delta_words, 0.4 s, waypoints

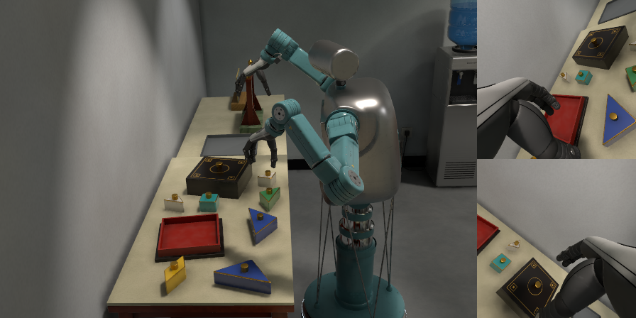R 24 581 1903, 0 100 0, -99 0 17, 96, tips 15 -12 123, 21 106 124, 4 106 125. L 37 704 1534, 0 100 -1, 81 0 -59, 65, tips 15 -6 124, 21 -86 126, 4 -87 125. Base. Camera 1032, -2 41 91, 100 6 0

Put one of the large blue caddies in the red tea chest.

R right 0 L left 9 down 93 away 73 cw 32 close 22t500491500i500509500m500508500
